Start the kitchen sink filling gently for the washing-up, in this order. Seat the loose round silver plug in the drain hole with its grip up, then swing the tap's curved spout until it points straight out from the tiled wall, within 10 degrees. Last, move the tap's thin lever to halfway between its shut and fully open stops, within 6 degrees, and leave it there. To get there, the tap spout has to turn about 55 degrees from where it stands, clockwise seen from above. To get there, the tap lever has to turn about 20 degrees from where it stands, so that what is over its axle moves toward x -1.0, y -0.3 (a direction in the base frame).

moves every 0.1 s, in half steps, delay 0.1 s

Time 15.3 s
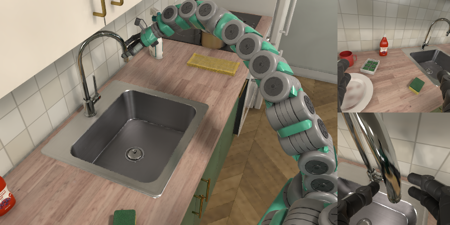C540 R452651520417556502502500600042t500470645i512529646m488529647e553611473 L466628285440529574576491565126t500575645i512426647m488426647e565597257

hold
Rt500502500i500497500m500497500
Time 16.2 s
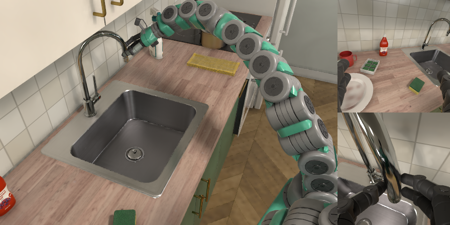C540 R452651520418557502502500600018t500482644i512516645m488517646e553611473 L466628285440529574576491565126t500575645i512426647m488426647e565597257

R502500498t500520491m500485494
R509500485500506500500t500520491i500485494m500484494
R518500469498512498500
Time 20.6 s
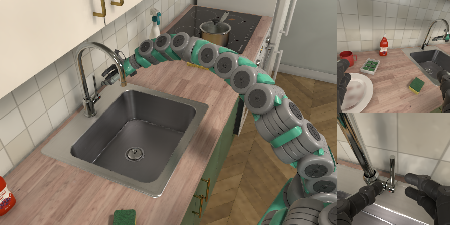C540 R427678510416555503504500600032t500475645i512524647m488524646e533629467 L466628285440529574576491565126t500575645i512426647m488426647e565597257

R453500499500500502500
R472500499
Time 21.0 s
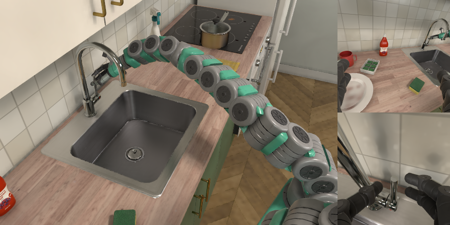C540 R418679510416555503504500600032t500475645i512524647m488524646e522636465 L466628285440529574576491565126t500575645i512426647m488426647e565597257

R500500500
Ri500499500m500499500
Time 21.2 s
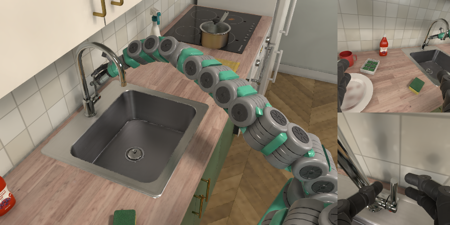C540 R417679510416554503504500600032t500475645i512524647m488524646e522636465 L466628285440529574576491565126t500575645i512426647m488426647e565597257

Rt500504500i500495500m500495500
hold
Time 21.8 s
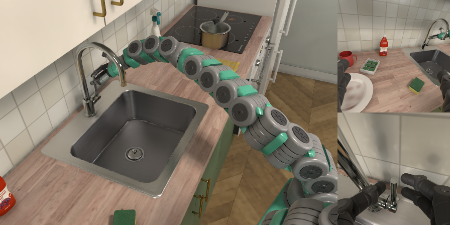C540 R417678510416554503504500600019t500481645i512517647m488517647e522636465 L466628285440529574576491565126t500575645i512426647m488426647e565597257

Rt500504500i500495500m500495500
Rt500504500i500495500m500495500
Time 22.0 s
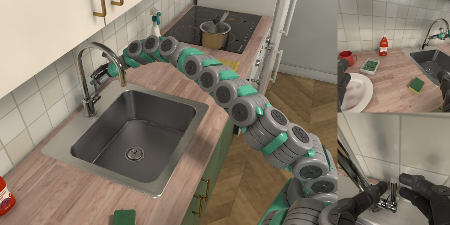C540 R417678510416554503504500600014t500483645i512514647m488514647e522636465 L466628285440529574576491565126t500575645i512426647m488426647e565597257

Rt500504500i500495500m500495500
Rt500504500i500495500m500495500
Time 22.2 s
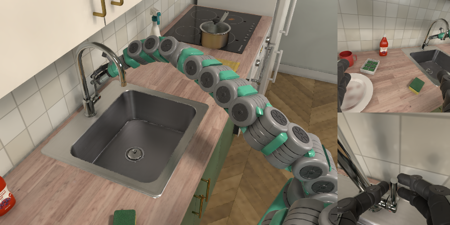C540 R417678511416554503504500600010t500485645i512512647m488512647e522636465 L466628285440529574576491565126t500575645i512426647m488426647e565597257

Rt500504501i500495500m500499500
Rt500499501i500494500
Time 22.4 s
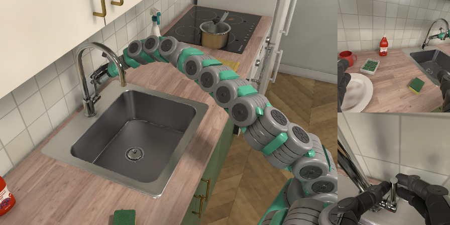C540 R417678511416554503504500600007t500487646i512510647m488511647e522636465 L466628285440529574576491565126t500575645i512426647m488426647e565597257

Rt500502499i500498499m500497499
Rt500511495i500492496m500489496
Rt500518491i500488493m500485493
Rt500516492m500486494
R506500499502500502500t500516492i500488494m500485494
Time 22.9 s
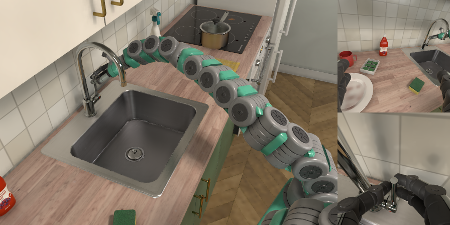C540 R417679511416554503504500600004t500488645i512508646m488510647e522636465 L466628285440529574576491565126t500575645i512426647m488426647e565597257

R513500494503500505500t500518491i500486494m500483493
R520500492503500507500t500520490i500484493m500481492
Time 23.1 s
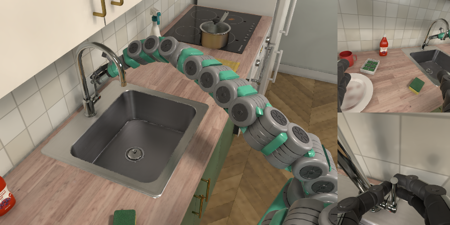C540 R417679510416554504504500600004t500488645i512508646m488510647e523636465 L466628285440529574576491565126t500575645i512426647m488426647e565597257

R527502489503500507500t500521489i500482491m500480491
R527504489502500509500
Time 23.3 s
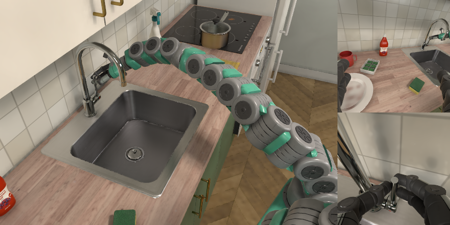C540 R419679510414552504504498600003t500489645i512508647m488510647e525635465 L466628285440529574576491565126t500575645i512426647m488426647e565597257

R527506489502498509500i500483491
R527506489503498507500i500484492m500480490
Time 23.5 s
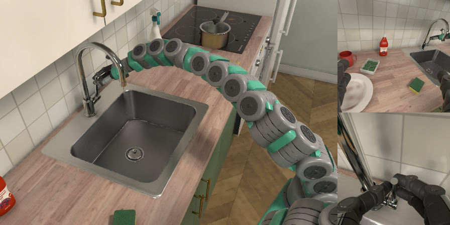C540 R420679509413549505505497600003t500489645i512507646m488510647e529633465 L466628285440529574576491565126t500575645i512426647m488426647e565597257

R522506490503500507500
R518506493
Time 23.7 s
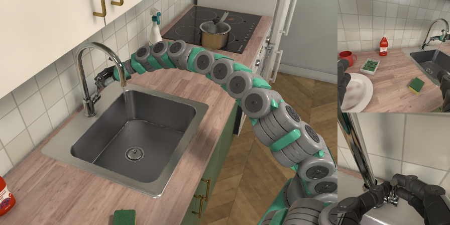C540 R423679508412546506504496600003t500489645i512506646m488510647e532633465 L466628285440529574576491565126t500575645i512426647m488426647e565597257

hold
R509502498
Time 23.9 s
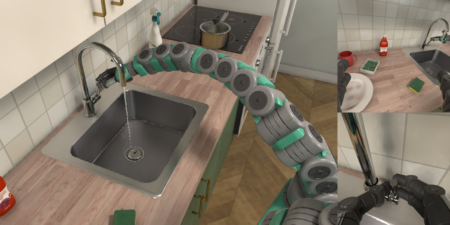C540 R424680508411544506505495600002t500489645i512506646m488510647e534633465 L466628285440529574576491565126t500575645i512426647m488426647e565597257

hold
hold
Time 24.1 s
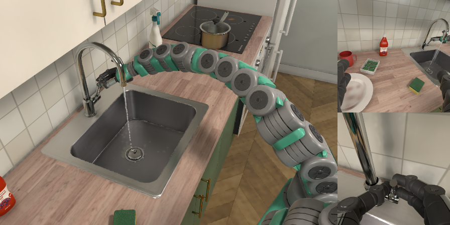C540 R424680507411545506505495600002t500489645i512506646m488510647e535633465 L466628285440529574576491565126t500575645i512426647m488426647e565597257

hold
hold
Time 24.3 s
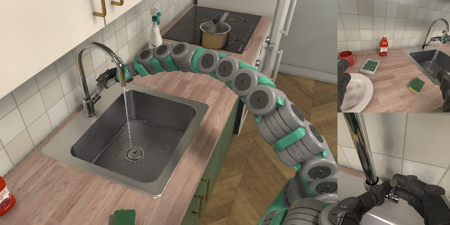C540 R424680507411545506505495600002t500489645i512506646m488510647e535633465 L466628285440529574576491565126t500575645i512426647m488426647e565597257

R502500500t500513494i500491496m500487495
R500498502t500502499i500498499m500498499
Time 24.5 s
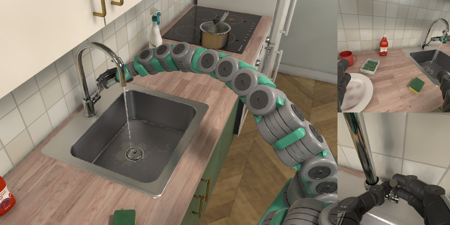C540 R424680507411545506505495600002t500489645i512506646m488510647e535633465 L466628285440529574576491565126t500575645i512426647m488426647e565597257

Rt500499500i500501500m500501500
R500496500t500499500i500502500m500502500
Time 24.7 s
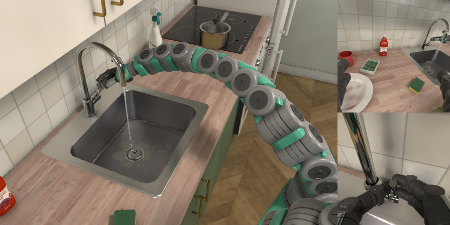C540 R424680508411545506504495600003t500488645i512506646m488510647e535633465 L466628285440529574576491565126t500575645i512426647m488426647e565597257

R500496500t500499499i500503500m500502500
R500496500t500498500i500503500m500503500
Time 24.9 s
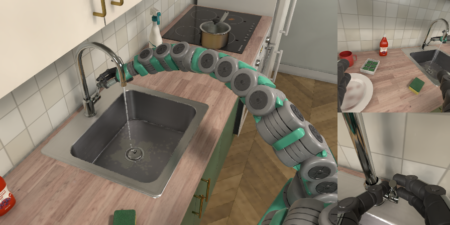C540 R424680508411545506504496600006t500486646i512507646m488512647e535633465 L466628285440529574576491565126t500575645i512426647m488426647e565597257

R500496500t500493499i500510500m500508499
R502496500t500487500i500515501m500512500
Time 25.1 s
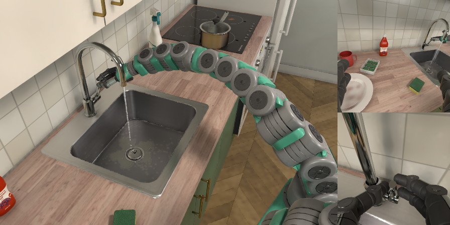C540 R424679508411545506504496600009t500485645i512509646m488513647e535633466 L466628285440529574576491565126t500575645i512426647m488426647e565597257

R516496499t500483500i500519500m500516499
R537494499t500482501i500520501m500517500
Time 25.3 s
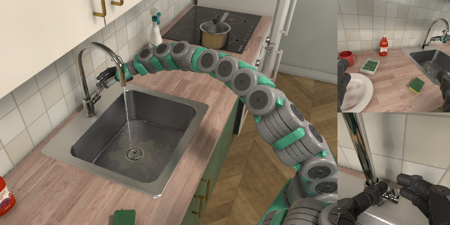C540 R424679508411545506504496600020t500480645i512515646m488518647e535633466 L466628285440529574576491565126t500575645i512426647m488426647e565597257

R563486500t500482500i500520500m500518500
R582482497498502498500t500482500i500520500m500519500
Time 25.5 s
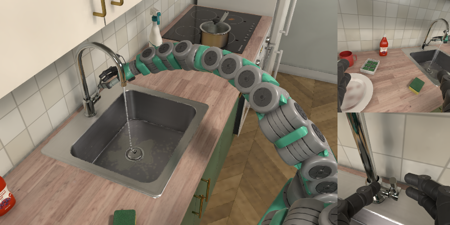C540 R428678508411545506505495600042t500469645i512527647m488528647e539631467 L466628285440529574576491565126t500575645i512426647m488426647e565597257

R596468500497504495500i500515500m500515500
R603462504495506493500
